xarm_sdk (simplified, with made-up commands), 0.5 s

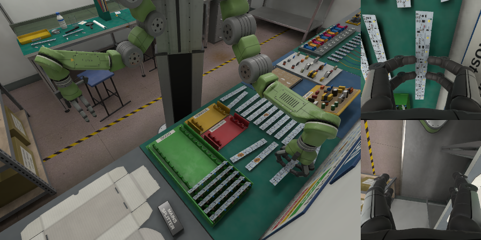R 277 -475 153, 0 0 -100, 67 74 0, 126, tips 18 -74 147, 18 74 147, -18 74 147, -18 -74 147. L 579 389 41, 1 0 -100, 82 57 1, 19, tips 18 19 130, 18 -16 130, -18 -17 130, -18 18 130. Base. Camera 914 -38 736, -67 1 -74, 7 100 -4
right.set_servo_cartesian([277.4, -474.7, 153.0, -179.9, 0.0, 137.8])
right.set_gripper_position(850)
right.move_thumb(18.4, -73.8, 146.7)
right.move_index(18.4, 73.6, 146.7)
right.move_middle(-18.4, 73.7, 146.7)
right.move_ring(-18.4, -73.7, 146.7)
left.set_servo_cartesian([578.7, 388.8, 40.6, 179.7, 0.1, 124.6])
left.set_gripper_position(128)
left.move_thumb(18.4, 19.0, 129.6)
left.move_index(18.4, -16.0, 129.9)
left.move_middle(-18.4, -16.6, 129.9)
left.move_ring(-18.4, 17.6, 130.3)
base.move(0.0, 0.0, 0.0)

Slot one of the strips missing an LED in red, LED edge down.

right.set_servo_cartesian([277.2, -475.0, 152.8, -179.9, 0.0, 137.8])
left.set_servo_cartesian([544.7, 354.9, 88.2, 172.2, -5.4, 90.3])
left.set_gripper_position(27)
left.move_thumb(18.4, 17.7, 129.0)
left.move_index(18.4, -12.6, 128.3)
left.move_middle(-18.4, -12.6, 128.2)
left.move_ring(-18.4, 13.1, 128.2)
base.move(-0.1, 0.0, 0.0)
